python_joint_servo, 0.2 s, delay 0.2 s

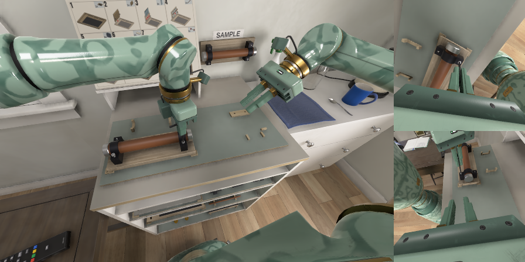R joints 83 83 -65 113 -72 86 -88, 421 -275 183, 2 75 -66, 100 -2 1, 20. L joints 113 -1 -96 86 -110 102 -28, 444 -79 129, 1 0 -100, -99 -15 -1, 4. Torso joints 263. Base. Head -20 49. Camera 170 -27 444, 61 -22 -76, -34 -94 0
right.servo_j([1.452, 1.441, -1.140, 1.969, -1.257, 1.503, -1.541])
right.gripper.move(0.020)
left.servo_j([1.976, -0.019, -1.668, 1.496, -1.912, 1.789, -0.486])
left.gripper.move(0.004)
torso.move(0.263)
base.move(0.000, 0.000, 0.000)
head.move(-0.352, 0.862)

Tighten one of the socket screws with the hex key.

right.servo_j([1.453, 1.441, -1.139, 1.968, -1.257, 1.504, -1.540])
left.servo_j([2.016, -0.028, -1.715, 1.490, -1.845, 1.737, -1.366])
left.gripper.move(0.000)
